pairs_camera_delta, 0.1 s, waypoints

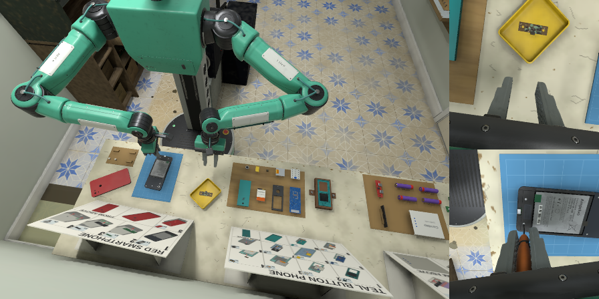R -295 10 990, 2 47 88, 3 88 -47, 15. L -58 55 921, -4 74 67, -99 -14 9, 31. Base. Camera 1751, -2 -48 -88

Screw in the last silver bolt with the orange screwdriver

R: position x=-1 y=+8 z=+12 rotation rx=+0.5 ry=+14.9 rz=+27.2 grip=-15 | L: position x=+0 y=+1 z=+0 rotation rx=+0.8 ry=+0.1 rz=+0.0 | base forward=+0 left=+0 turn_left=+0.0
